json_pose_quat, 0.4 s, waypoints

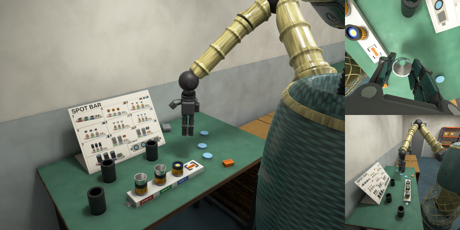R 585 -301 955, 0 -2 -100, 41 -91 2, 43. Base. Camera 111 634 1496, 47 -78 -41, -86 -51 0
{"arm": {"position": [0.585, -0.301, 0.955], "rotation": [0.009, 0.977, 0.212, 0.000], "gripper": 0.043}, "base": [0.000, 0.000, 0.000]}

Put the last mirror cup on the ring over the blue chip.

{"arm": {"position": [0.558, -0.138, 0.957], "rotation": [0.000, 0.977, 0.212, 0.002], "gripper": 0.038}}
